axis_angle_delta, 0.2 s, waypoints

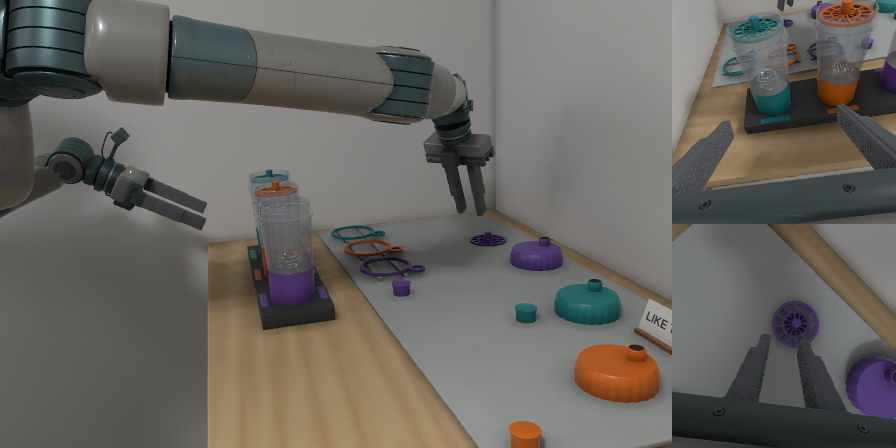R 769 -610 92, 34 -12 -93, -36 -93 -1, 34. L 528 -105 131, 43 -75 -50, -87 -50 0, 128. Base. Camera -540 -792 427, 90 34 -26, 33 -94 -7

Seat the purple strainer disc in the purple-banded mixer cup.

right position: 2.3 -2.7 -1.8; rotation: -0.52 -0.85 0.05 2.5
left position: 0.0 0.0 0.0; rotation: -0.06 -0.69 -0.73 0.1
base: 0.0 0.0 0.0
